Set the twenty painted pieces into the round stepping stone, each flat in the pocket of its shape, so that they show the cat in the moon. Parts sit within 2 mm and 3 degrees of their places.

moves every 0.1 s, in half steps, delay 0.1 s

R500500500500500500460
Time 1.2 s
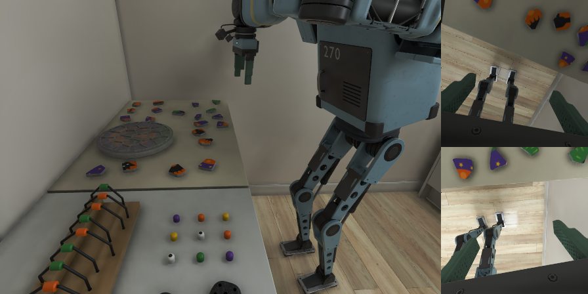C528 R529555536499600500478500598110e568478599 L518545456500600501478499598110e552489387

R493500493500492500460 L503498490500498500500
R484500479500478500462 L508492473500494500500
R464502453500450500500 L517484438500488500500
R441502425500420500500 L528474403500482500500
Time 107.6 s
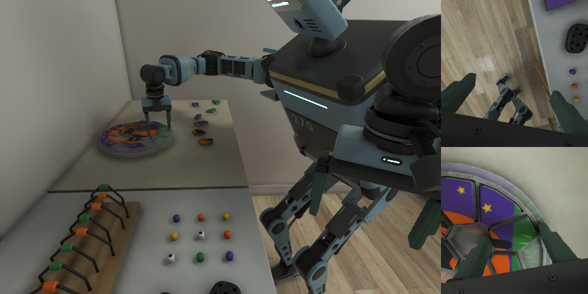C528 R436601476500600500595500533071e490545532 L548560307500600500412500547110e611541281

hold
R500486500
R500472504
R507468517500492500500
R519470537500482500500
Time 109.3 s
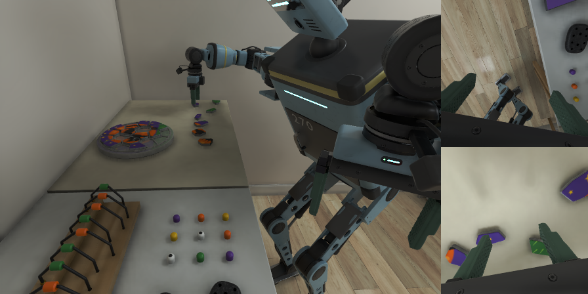C528 R472592545499600500505500600071e549545563 L548560307500600500412500547110e611541281

R560506611500442500500e568504498
R560512611500442500500e560502497 Le496506498
R557514602500446500500e546502496
R548518588502454500500e534500497
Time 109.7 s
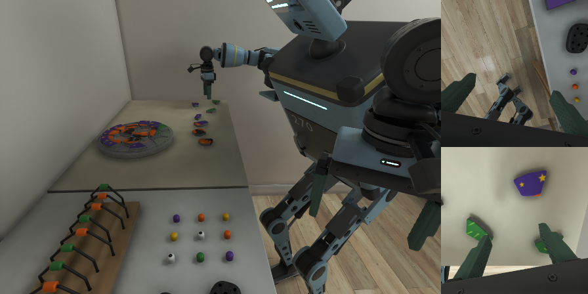C528 R485593570500600499463501593071e563546562 L548560307499600500412500547110e611541281

R536520565502466500500e524506496
R519514539500480500500
R507506517502490500500
hold
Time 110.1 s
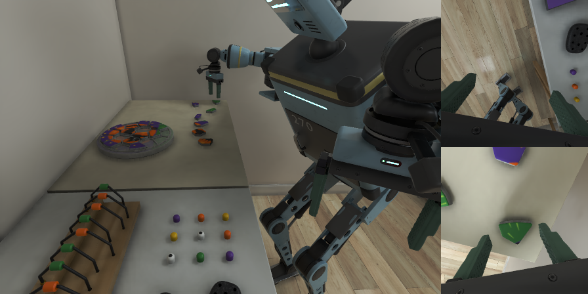C528 R492597583500600499443501582071e566546562 L548561307500600500412500547110e611541281

hold
hold
R504516500
R508532501
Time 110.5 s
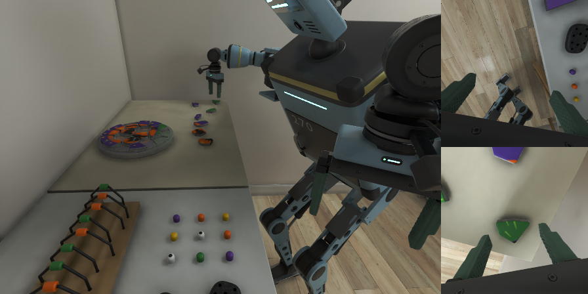C528 R492598583500600500443500582071e566546562 L548560307500600500412500547110e611541281

R506536501
R502534500
R500526500
R500514500
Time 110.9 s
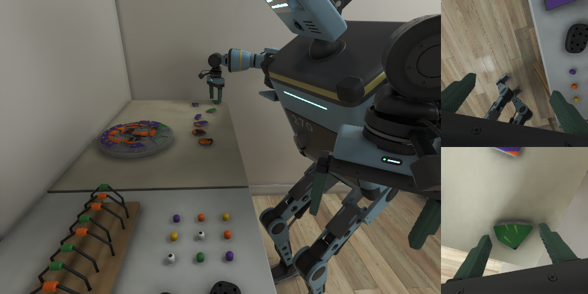C528 R493605583500600500443500582071e567548562 L548560307500600500412500547110e611541281

hold
hold
R500500500498498500479
hold
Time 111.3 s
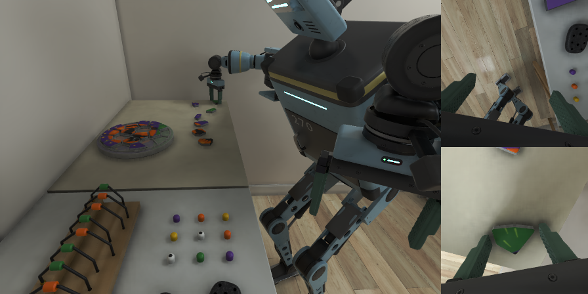C528 R493606583500600500442500582071e567548562 L548560307500600500412500547110e611541281

R500500500500500500500
hold
hold
R500500500
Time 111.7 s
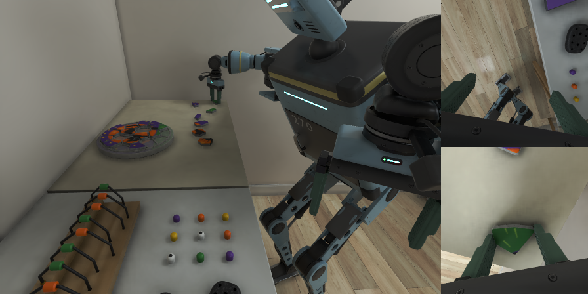C528 R493606583500600499442500582057e567548562 L548560307500600500412500547110e611541281

R500500500500500500490
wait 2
R500484500
R500466498
R495452484500492500500e500496500
R485446463500480500500
